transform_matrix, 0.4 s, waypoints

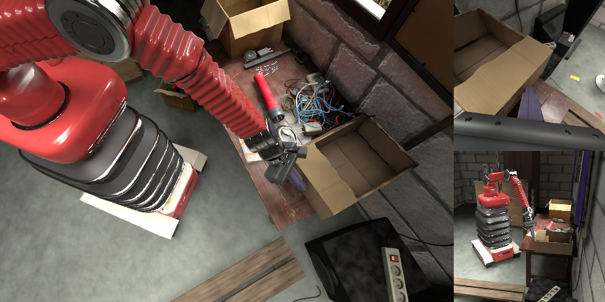R 805 99 74, 60 -10 -79, -17 -99 -1, 0. Camera 696 -145 791, -22 36 -91, 93 36 -9
matrix: 0.782 -0.172 0.599 0.805 -0.142 -0.985 -0.098 0.099 0.607 -0.009 -0.795 0.074; gripper: 0.000

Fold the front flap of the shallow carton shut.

matrix: 0.779 -0.169 0.603 0.811 -0.141 -0.985 -0.095 0.106 0.610 -0.011 -0.792 0.074
